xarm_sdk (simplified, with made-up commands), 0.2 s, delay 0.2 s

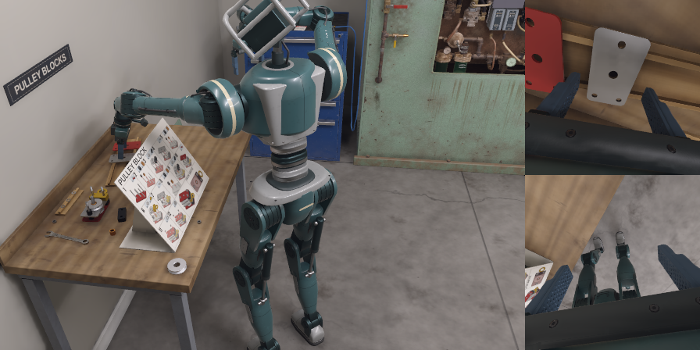R 396 -128 350, 0 0 -100, 0 -100 0, 110. L 611 379 56, 11 18 -98, -87 50 0, 80. Base. Camera -1119 850 1042, 69 -46 -56, -58 -81 -4
right.set_servo_cartesian([396.3, -128.2, 349.7, -180.0, 0.0, 0.0])
right.set_gripper_position(850)
left.set_servo_cartesian([611.0, 379.4, 55.6, -180.0, 12.2, -119.8])
left.set_gripper_position(618)
base.move(0.0, 0.0, 0.0)

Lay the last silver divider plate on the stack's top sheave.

right.set_servo_cartesian([396.4, -128.3, 349.7, -180.0, 0.0, 0.0])
left.set_servo_cartesian([611.4, 379.6, 31.5, -180.0, 12.2, -119.9])
base.move(-0.1, 0.1, 0.0)
